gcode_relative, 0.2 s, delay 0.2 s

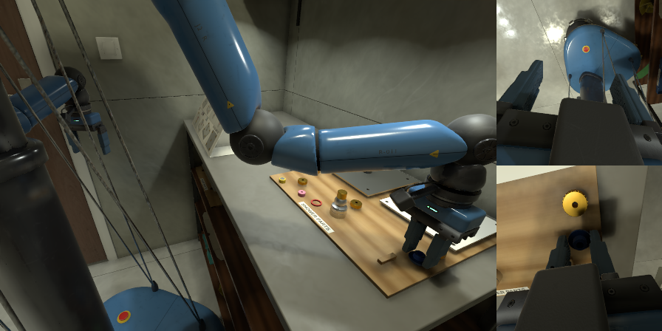R 123 -685 30, 0 0 -100, -75 -66 0, 30. L 243 260 46, 0 0 -100, 25 -97 0, 94. Base. Camera -293 -485 377, 84 29 -46, 33 -94 1

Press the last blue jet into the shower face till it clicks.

T1 G91 G1 X0.0 Y0.1 Z0.5 A0.0 B0.0 C0.0 S0.0
